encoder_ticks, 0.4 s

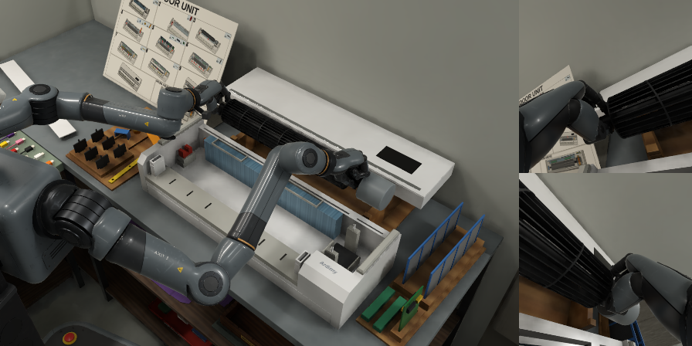R joints 5 57 20 96 20 -67 22, 543 -682 171, 17 -41 -90, 82 -45 36, 2, tips 15 34 123, 25 61 125, 6 44 65, -13 41 57. L joints 85 7 -77 68 19 -66 95, 680 -233 171, 44 -19 -88, -89 3 -46, 4, tips 16 -31 123, 24 -58 124, 6 -44 67, -13 -40 59. Torso joints 555. Base. Camera -474 -868 1165, 66 30 -69, 41 -91 0
2108,2698,2273,3140,2275,1290,2293,2,15,34,123,25,61,125,6,44,65,-13,41,57,3015,2131,1169,2827,2261,1298,3129,4,16,-31,123,24,-58,124,6,-44,67,-13,-40,59,555,0,0,2048

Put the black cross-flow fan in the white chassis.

1937,2652,2459,3360,2332,1191,2253,0,23,74,100,22,21,98,6,45,63,-13,41,57,2988,2228,1200,3127,2245,1101,3159,0,23,-69,103,21,-21,98,6,-45,64,-13,-41,57,555,0,0,2048
